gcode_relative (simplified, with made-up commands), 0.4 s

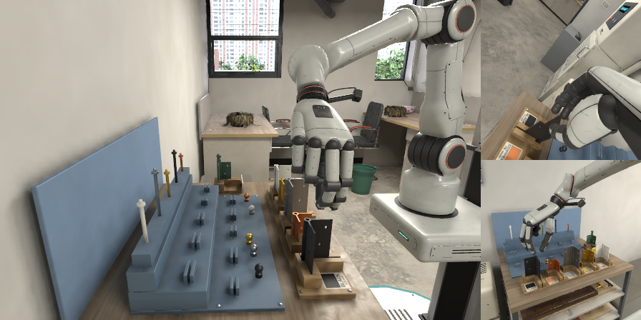R 490 290 128, 6 8 -100, 0 100 8, 18, tips 21 47 176, 34 86 178, 9 87 178, -14 57 94, -30 55 85. Base. Camera 675 801 359, -3 -96 -29, -100 4 0

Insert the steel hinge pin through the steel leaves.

G91 G1 X-0.8 Y-0.1 Z35.0 A0.0 B0.0 C0.0 S17.9
